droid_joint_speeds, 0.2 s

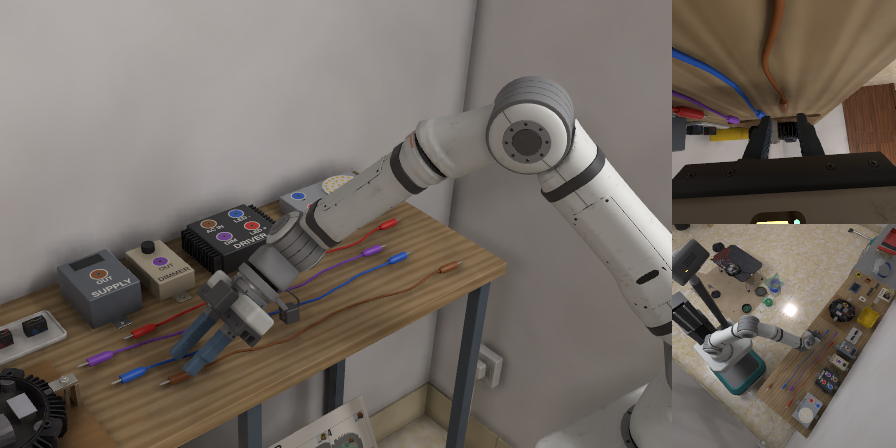R joints -42 39 95 85 40 60, 473 567 33, -5 82 -57, -100 -6 0, 30. Torso joints 386. Camera -402 916 850, 70 -47 -54, -54 -84 4

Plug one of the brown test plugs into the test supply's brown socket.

[-0.04, 0.12, -0.01, 0.19, -0.06, -0.17, 0.73, 0.000]
